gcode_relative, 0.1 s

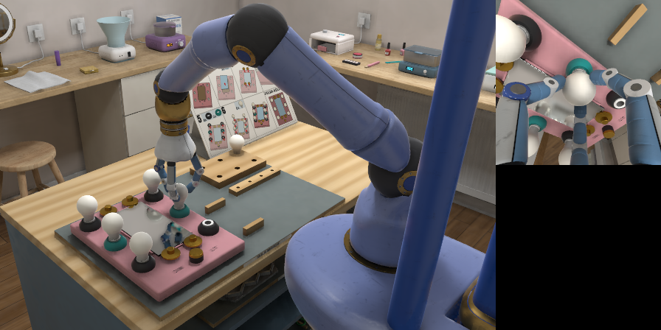R 503 130 102, 0 1 -100, -99 -12 0, 37, tips 0 -26 146, 28 8 146, -19 15 146. Base. Camera -315 753 696, 61 -64 -46, -72 -69 1

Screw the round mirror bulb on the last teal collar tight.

G91 G1 X0.0 Y0.0 Z0.0 A0.0 B0.0 C0.0 S22.4
M100 (thumb) 0.0 -1.2 1.0
M100 (index) 1.4 0.3 0.5
M100 (middle) -0.6 1.1 0.6
